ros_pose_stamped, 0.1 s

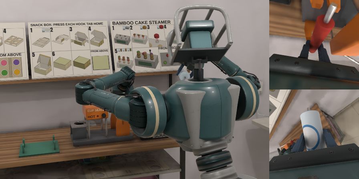R 485 -243 308, 64 11 -76, -43 -77 -47, 51. L 610 74 172, 58 0 -81, 18 98 13, 25. Base. Camera -1021 777 582, 88 -43 -19, -44 -90 -2
right_pose: {position: {x: 0.4851, y: -0.2429, z: 0.3077}, orientation: {x: -0.890, y: 0.298, z: -0.304, w: 0.165}}
right_gripper: {position: 0.0513}
left_pose: {position: {x: 0.6101, y: 0.0745, z: 0.1724}, orientation: {x: 0.105, y: 0.946, z: 0.033, w: 0.304}}
left_gripper: {position: 0.0251}
base: {forward: 0.0000, left: 0.0000, turn_left: 0.000}

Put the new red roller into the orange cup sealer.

right_pose: {position: {x: 0.4847, y: -0.2428, z: 0.3087}, orientation: {x: -0.890, y: 0.298, z: -0.305, w: 0.165}}
right_gripper: {position: 0.0415}
left_pose: {position: {x: 0.6098, y: 0.0757, z: 0.1637}, orientation: {x: 0.104, y: 0.946, z: 0.033, w: 0.304}}
left_gripper: {position: 0.0004}
